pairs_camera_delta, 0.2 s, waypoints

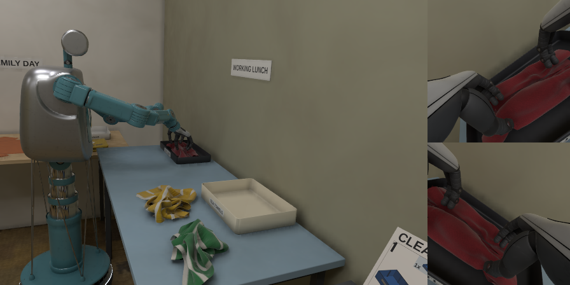R -178 30 1888, -12 91 39, 92 -4 38, 40, tips 15 19 124, 21 74 125, 4 74 125. L -229 -6 2014, 1 100 9, -92 5 -38, 40, tips 15 -19 124, 21 -74 126, 4 -75 126. Base. Camera 551, 5 -97 -24

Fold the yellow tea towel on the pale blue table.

R: position x=-2 y=-34 z=-19 rotation rx=-0.1 ry=-0.1 rz=+0.1 grip=+1 thumb thumb_x=+0 thumb_y=+0 thumb_z=+0 index index_x=+0 index_y=+0 index_z=+0 middle middle_x=+0 middle_y=+0 middle_z=+0 | L: position x=-8 y=-40 z=-5 rotation rx=-0.5 ry=+0.3 rz=-0.1 grip=+1 thumb thumb_x=-1 thumb_y=+0 thumb_z=+0 index index_x=+0 index_y=-1 index_z=+0 middle middle_x=+0 middle_y=+0 middle_z=+0 | base forward=+0 left=-1 turn_left=+0.0
